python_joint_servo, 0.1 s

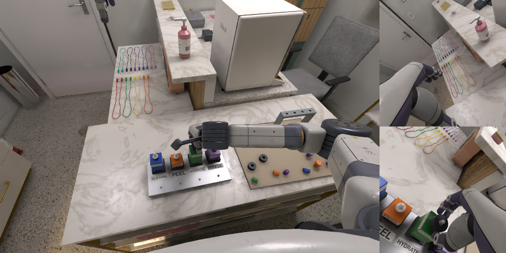R joints 54 43 -80 125 25 -83 76, 466 -112 139, 0 -1 -100, 100 8 -1, 34, tips 14 21 124, 24 71 126, 6 69 125, -10 42 57, -22 41 51. L joints 106 20 -65 78 66 -102 51, 620 80 560, 0 0 -100, -100 0 0, 96, tips 15 12 123, 21 -106 124, 4 -106 125, -13 -107 122, -28 -104 102. Torso joints 802. Base. Camera 124 -16 688, 62 -13 -77, -20 -98 0
right.servo_j([0.950, 0.755, -1.397, 2.178, 0.436, -1.443, 1.322])
right.gripper.move(0.034)
right.move_thumb(0.014, 0.021, 0.124)
right.move_index(0.024, 0.071, 0.126)
right.move_middle(0.006, 0.069, 0.125)
right.move_ring(-0.010, 0.042, 0.057)
right.move_little(-0.022, 0.041, 0.051)
left.servo_j([1.847, 0.358, -1.128, 1.363, 1.160, -1.782, 0.884])
left.gripper.move(0.096)
left.move_thumb(0.015, 0.012, 0.123)
left.move_index(0.021, -0.106, 0.124)
left.move_middle(0.004, -0.106, 0.125)
left.move_ring(-0.013, -0.107, 0.122)
left.move_little(-0.028, -0.104, 0.102)
torso.move(0.802)
base.move(0.000, 0.000, 0.000)

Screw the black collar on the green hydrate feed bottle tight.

right.servo_j([1.041, 0.886, -1.457, 2.137, 0.677, -1.023, 0.827])
right.gripper.move(0.039)
right.move_thumb(0.014, 0.019, 0.124)
right.move_index(0.024, 0.074, 0.126)
right.move_middle(0.006, 0.073, 0.125)
right.move_ring(-0.010, 0.040, 0.063)
right.move_little(-0.021, 0.039, 0.056)
left.servo_j([1.848, 0.359, -1.127, 1.360, 1.161, -1.781, 0.881])
torso.move(0.801)
